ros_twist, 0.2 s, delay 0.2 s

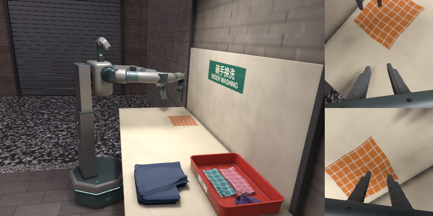R 791 -270 175, 2 -3 -100, 89 46 0, 45. L 700 -94 175, 14 -26 -96, -89 -46 -1, 45. Base. Camera -561 -2085 775, 51 81 -29, 85 -52 4

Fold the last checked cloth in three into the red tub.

right_twist: {linear: {x: 0.046, y: -0.082, z: -0.030}, angular: {x: -0.15, y: -0.12, z: 0.52}}
right_gripper: {position: 0.048}
left_twist: {linear: {x: -0.027, y: -0.142, z: -0.031}, angular: {x: -0.14, y: -0.10, z: 0.52}}
left_gripper: {position: 0.048}
cmd_vel: {linear: {x: 0.000, y: 0.000}, angular: {z: 0.00}}
